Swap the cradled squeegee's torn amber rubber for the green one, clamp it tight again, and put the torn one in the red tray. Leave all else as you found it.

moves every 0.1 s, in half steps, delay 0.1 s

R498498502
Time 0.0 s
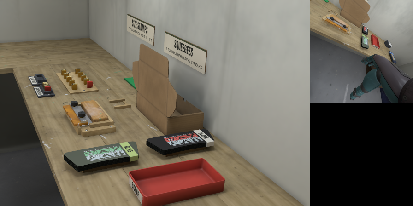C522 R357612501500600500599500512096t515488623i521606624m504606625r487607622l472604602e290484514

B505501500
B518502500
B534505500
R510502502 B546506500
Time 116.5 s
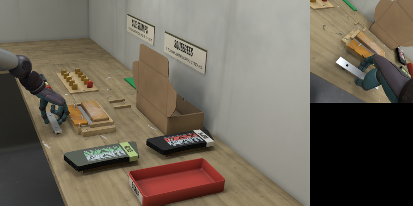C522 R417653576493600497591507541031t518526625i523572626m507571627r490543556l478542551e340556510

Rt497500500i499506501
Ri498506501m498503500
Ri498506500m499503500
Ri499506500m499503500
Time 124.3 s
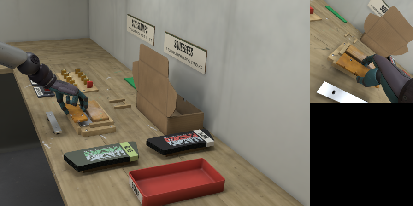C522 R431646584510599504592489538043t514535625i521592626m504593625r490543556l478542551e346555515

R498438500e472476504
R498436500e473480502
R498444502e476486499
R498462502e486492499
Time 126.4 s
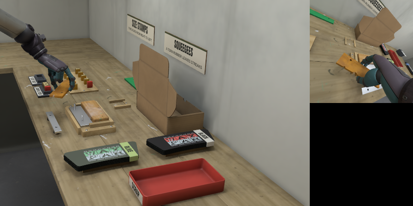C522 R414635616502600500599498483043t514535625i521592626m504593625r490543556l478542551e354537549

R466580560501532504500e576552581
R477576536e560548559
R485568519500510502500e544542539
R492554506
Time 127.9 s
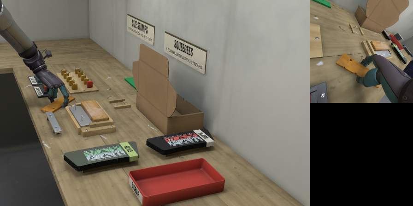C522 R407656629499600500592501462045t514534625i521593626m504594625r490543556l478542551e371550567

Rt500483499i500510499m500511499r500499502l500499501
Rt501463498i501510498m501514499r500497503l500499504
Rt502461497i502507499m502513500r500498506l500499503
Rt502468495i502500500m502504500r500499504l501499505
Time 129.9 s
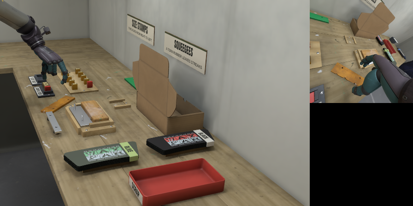C522 R407631629499600500592501462075t515502624i523591625m506592625r490540566l479539560e359538562

hold
hold
hold
R499500496
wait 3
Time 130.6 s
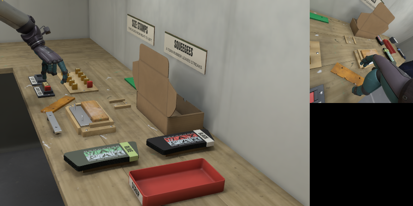C522 R407631629499600500592501462075t515502624i523591625m506592625r490540566l479539560e359538562

R498498498
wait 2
B503503500
B512510500
B525520500
B535528500
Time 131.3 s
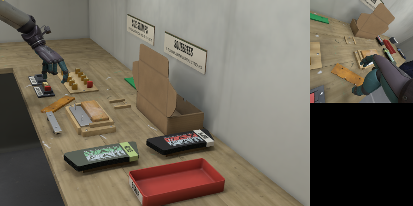C522 R408630630499600501592501462075t515502624i523591625m506592625r490540566l479539560e360538563

R503502503500500500500 B539532500
B537531500
B530524500
B518514500
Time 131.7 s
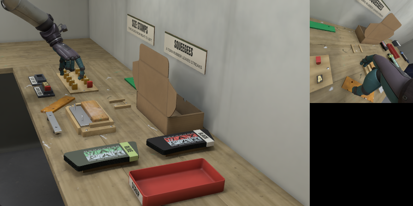C522 R424631646499600500592501462075t515502624i523591625m506592625r490540566l479539560e374538578

hold
R495496495
hold
hold
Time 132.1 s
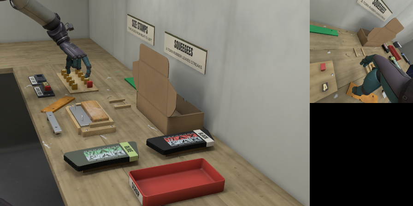C522 R427631649499600500592501462075t515502624i523591625m506592625r490540566l479539560e378537582

hold
hold
hold
R509498506500496500500t500501500m500499500
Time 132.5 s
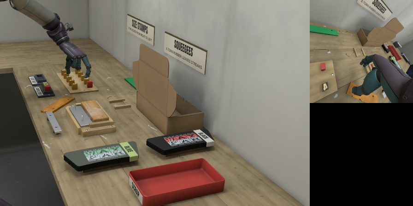C522 R427631650499600501592501462075t515502624i523591625m506592625r490540566l479539560e378538582

R522498519500490500500
R548498540500480500500
R571496559500472498500e547540519
R593496579500462498500e559554528
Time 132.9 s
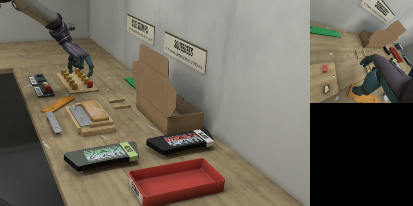C522 R431631652499600500594501466074t515502624i523591625m506591625r490540566l479539560e381539583

R608496592500456498500e566566535
R619498599500452498500e566574542
R622498602500450498500e565580550
R624500602501450496500e563586557
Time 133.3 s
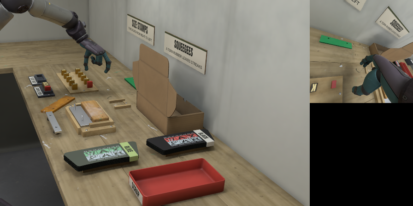C522 R448630667499600500599501489074t515503624i523591625m506591625r490540566l479539560e391549589

R624502602501450496500e559594565
R621512599501450496500e553602574
R616524596503452497500e545610582
R598542582503458497500
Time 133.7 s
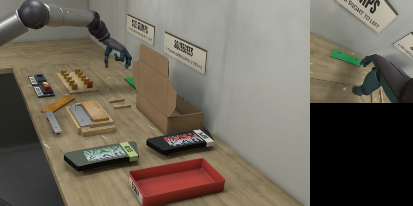C522 R468631685499600499598501518074t515503624i523591625m506591625r490540566l479539560e401564599

R579558565503468497500
R554566543501478496500
R533566526501486496500
R516552512
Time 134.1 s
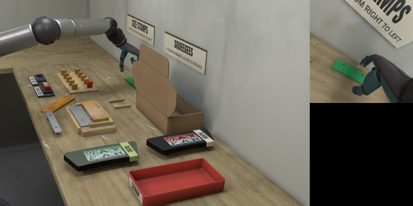C522 R483640697500600500593500537074t515503624i523591625m506591625r490540566l479539560e405581612

R505538503
R500520500
R498508498502500500500
hold
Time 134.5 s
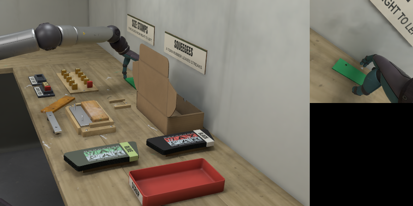C522 R485647698501600500591499540074t515503624i523591625m506591625r490540566l479539560e406585615

R498498498
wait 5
R498496498
hold
hold
R497508497
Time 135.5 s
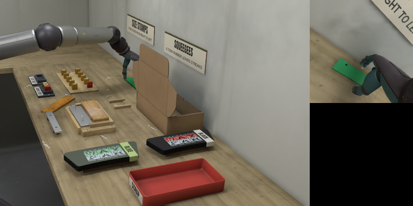C522 R485648698501600500592499540074t515503624i523591625m506591625r490540566l479539560e406586614

R497518495
R497534495e505522497
R499542496e504526499
R499540496e504524501
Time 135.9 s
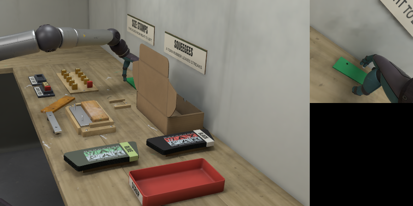C522 R485651698501600501592499540074t515503624i523591625m506591625r490540566l479539560e407587614

R498528498e503518505
R498514498e502512502
hold
hold
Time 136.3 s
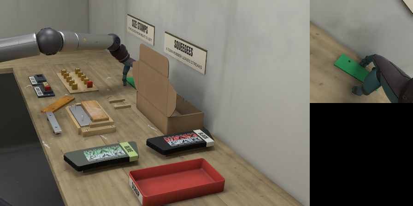C522 R485656698501600500591499540074t515503624i523591625m506591625r490540566l479539560e407590614

Rm500501500
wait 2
Rt500506500i500495500m500495500
hold
Rt500506500i500495500m500495500
Rt500506500i500495500m500495500
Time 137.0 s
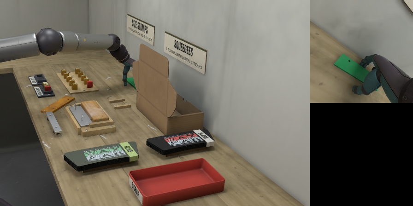C522 R485656698501600500592499540067t515506624i523588625m506588625r490540566l479539560e407590614

Ri500495500m500495500
Rt500505500i500495500m500495500
Rt500505500i500495500m500495500
Rt500505500i500495500m500495500
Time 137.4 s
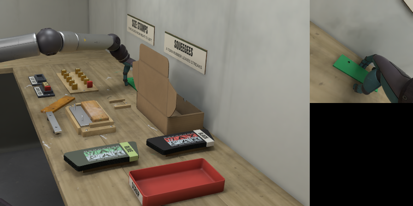C522 R485656698501600500592499540057t515510624i523582625m506583625r490540566l479539560e407590614

Rt500505500i500495500m500495500
Ri500495500m500495500
Rt500505500i500495500m500495500
Ri500495500m500495500
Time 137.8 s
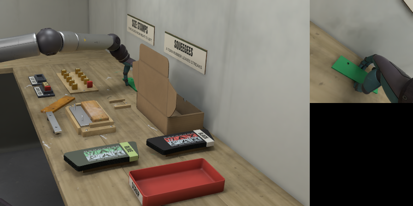C522 R485656698501600500592499540048t515514624i523577625m506577625r490540566l479539560e407590614

Rt500499500i501500500m500495500
Rt501506499i500498499m500498499r500500499
Rt501513499i499495499m500496499r500500497l500500497
Rt501520497i499492499m500494498l501500497
R498496498m500493498r500500497
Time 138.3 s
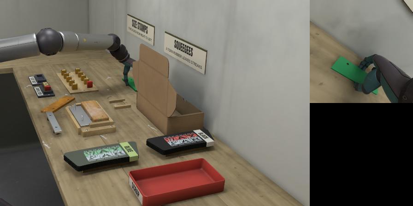C522 R485656698501600500592499540045t515514624i524574625m506574625r490540565l479539559e407590614

R498492498500500498500t501519497i500491499m500491498r500500497l501501497
R498482498i499490498r500500497
R498470498t501518497r500500497l500500498
R498456498r500500497l500500498
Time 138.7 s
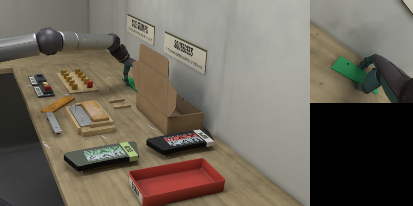C522 R485656698501600500591499540043t515516624i524574626m507574625r490540561l479540555e407589614

R498446500
R498436498
R496426499r499501498l500501498
R498418498e493474505
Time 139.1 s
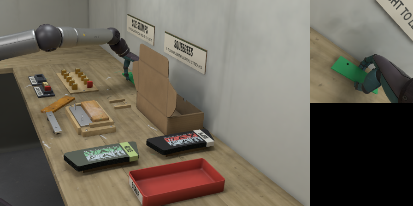C522 R485648698501600500592499540043t515516624i523573625m507574625r491540558l479540553e406586614

R498416498e492476506
R498426498r500502499l500501499e492480506
R497440497
R496460499
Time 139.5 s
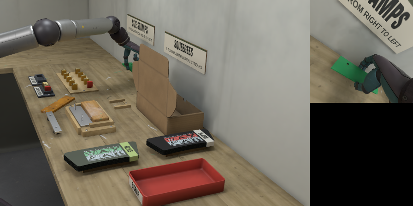C522 R485635698501600501592499540043t515516624i523573625m507574625r490541556l478541551e405581614

hold
hold
hold
hold
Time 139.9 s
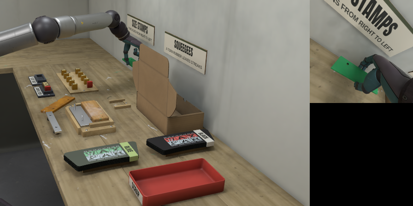C522 R485630698501600500592499540043t515516624i523573625m507574625r490542556l478542551e404579614

B496497500
B487489500
B475479501
B465471502
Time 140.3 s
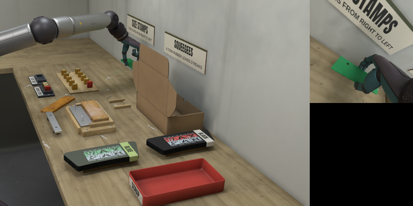C522 R482631695501600500591499540043t515516624i523573625m507574625r490542556l478542551e402579612

B461468502
B464470501
B472477501
B484487500
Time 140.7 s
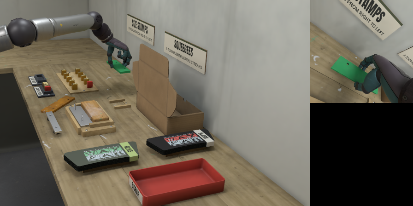C522 R467630680502600501591498541043t515516624i523573625m507574625r490542556l478542551e388579598

hold
hold
hold
hold
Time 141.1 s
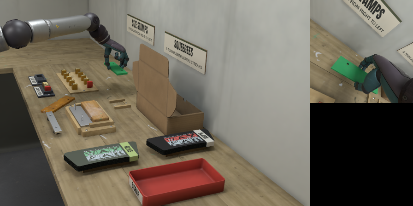C522 R465631679501600500591499541043t515516624i523573625m507574625r490542556l478542551e385579594

hold
hold
hold
hold
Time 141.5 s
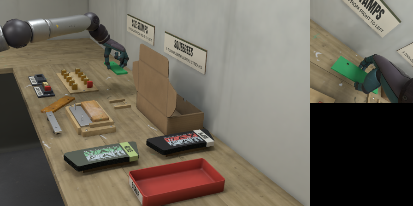C522 R465630678501600500591499541043t515516624i523573625m507574625r490542556l478542551e385579594

R491498484
R486498464
R475496431
R463496401
R452498376e488448364
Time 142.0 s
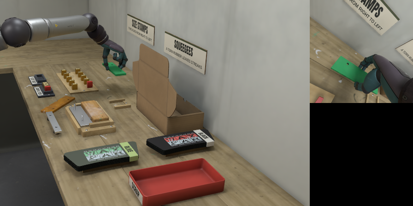C522 R463630674501600500591498541043t515516624i523573625m507574625r490542556l478542551e385576588

R446500360e478448353
R442500351e466452353
R440498349e452452358
R440498349e443456364
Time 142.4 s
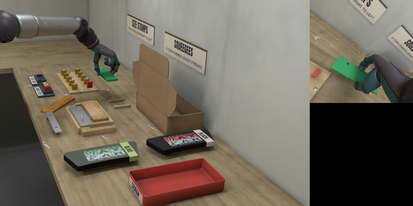C522 R455630652502600501591498541043t515516624i523573625m507574625r490542556l478542551e382567564

R440498349e433460370
R442498349i500491498m499491497e426466374
R442498349e418474381
R442502349500500502500e413480386
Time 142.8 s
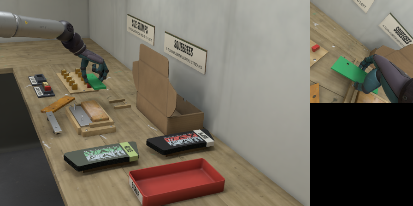C522 R446631627502600501591498541043t515516624i524573625m506574625r490542556l478542551e371559542

R442508351e410488391
R443518354e409498397
R446528360e411508406
R453534381e423514423
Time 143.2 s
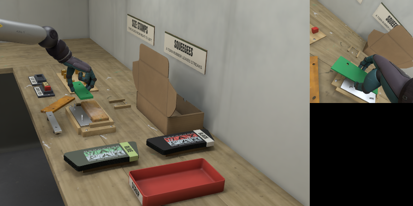C522 R437632602501600501591498541043t515516624i524573625m506574625r490542556l478542551e357556523

R460536405e440518441
R473532438
R484526463
R493518484
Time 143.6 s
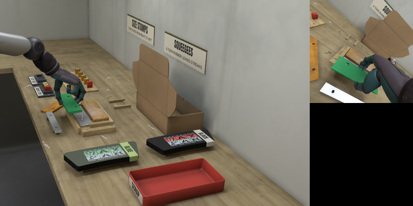C522 R430638585501600501591499541043t515516624i524573625m506574625r490542556l478542551e345559512

R497512495
hold
hold
hold
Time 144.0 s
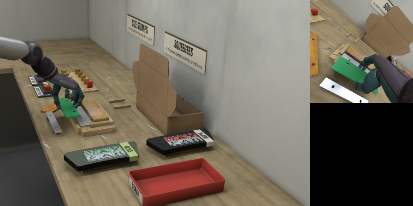C522 R430640583501600501591499541043t515516624i524573625m506574625r490542556l478542551e345560511

R498498500
hold
R498498502
hold
hold
R500500502
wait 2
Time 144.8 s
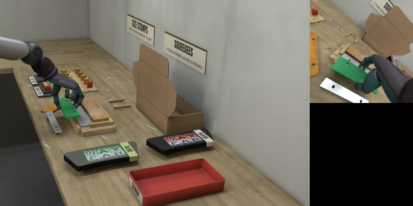C522 R430641583501600501591499541043t515516624i524573625m506574625r490542556l478542551e345559511

hold
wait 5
R509496504500502500500
R521496509
R530496513500502502500
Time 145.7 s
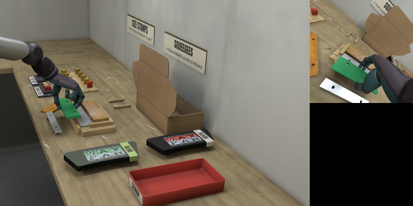C522 R430641583501600501591499540043t515516624i524573625m506574625r490542556l478542551e345560511

R532498513500502502500
R524500510
R513502505500502500500
R505508503
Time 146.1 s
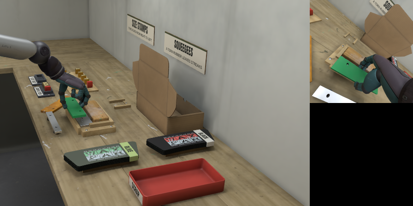C522 R435641585500600501592500539043t515516624i524573625m506574625r490542556l478542551e350561514

R500512502
R500516502e509512498
R498520500
R498522500t502519497
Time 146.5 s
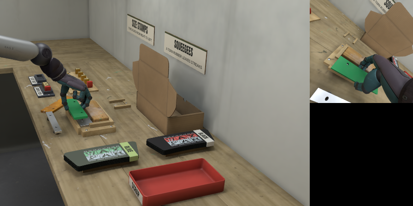C522 R436643586500600500592500539043t515516624i524573625m506574625r490542556l478542551e351561514

R498520500500500498500
R498518500504500493500
R496514499505500487500
R494510499506500485500
